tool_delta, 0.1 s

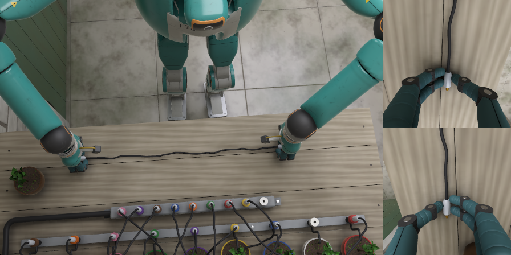R -325 1204 241, 0 100 0, 5 0 -100, 11, tips 0 -15 146, 12 12 147, -12 13 147. L 271 1204 276, 0 100 -1, -8 1 100, 11, tips 0 16 145, 12 -12 147, -12 -13 147. Base. Camera 1221, 0 96 27, 100 0 0

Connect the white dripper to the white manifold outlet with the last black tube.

R499501502500500500498t500499500i500495500m500500500 L500500502500500500498t500501500i500505500m500501500 B500500500
